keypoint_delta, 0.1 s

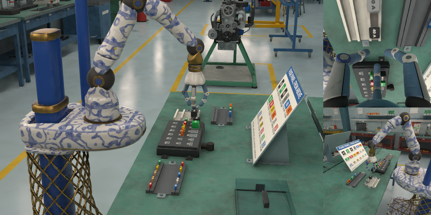R 139 614 1882, 0 100 0, 76 0 -65, 40, tips 0 -28 147, 24 14 146, -24 14 147. Base. Camera 705, 0 32 95, 100 1 0

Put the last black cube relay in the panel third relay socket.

R501509534497500504504501499t500500500i500500500m500500500 B500500500
